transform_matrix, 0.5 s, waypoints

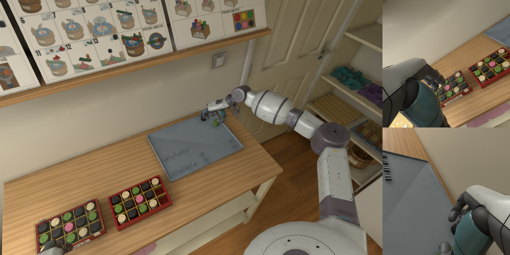R 922 -324 75, 3 4 -100, 71 70 5, 28, tips 24 25 133, 25 92 135, 9 54 93. L 425 450 331, 0 -1 -100, -100 -1 0, 119, tips 21 14 152, 30 -130 154, 6 -130 154. Base. Camera 199 222 1024, 58 -32 -75, -47 -88 1
right matrix: -0.704 0.709 0.031 0.922 0.710 0.703 0.035 -0.324 0.003 0.047 -0.999 0.075; gripper: 0.028; thumb: 0.024 0.025 0.133; index: 0.025 0.092 0.135; middle: 0.009 0.054 0.093
left matrix: 0.008 -1.000 0.003 0.425 -1.000 -0.008 -0.014 0.450 0.014 -0.003 -1.000 0.331; gripper: 0.119; thumb: 0.021 0.014 0.152; index: 0.030 -0.130 0.154; middle: 0.006 -0.130 0.154
base: 0.000 0.000 0.000

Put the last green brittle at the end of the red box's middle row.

right matrix: -0.707 0.706 0.032 0.938 0.707 0.706 0.036 -0.362 0.002 0.048 -0.999 0.053; index: 0.024 0.093 0.135; middle: 0.009 0.054 0.092
left matrix: 0.001 -1.000 -0.001 0.425 -1.000 -0.001 0.000 0.451 0.000 0.001 -1.000 0.330
